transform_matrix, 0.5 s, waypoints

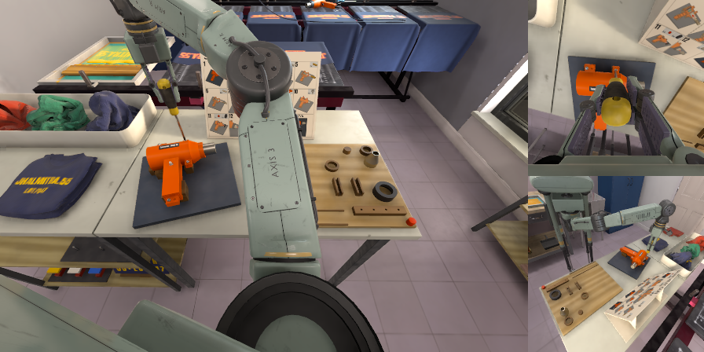R 651 466 240, 2 1 -100, 63 -77 1, 30. Base. Head 20 50. Camera 228 26 536, 60 22 -77, 34 -94 0
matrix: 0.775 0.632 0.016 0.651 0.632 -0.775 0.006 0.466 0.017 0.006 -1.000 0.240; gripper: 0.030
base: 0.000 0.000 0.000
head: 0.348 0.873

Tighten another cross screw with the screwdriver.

matrix: -0.268 0.963 -0.003 0.647 0.963 0.268 0.020 0.468 0.020 0.003 -1.000 0.240; gripper: 0.022
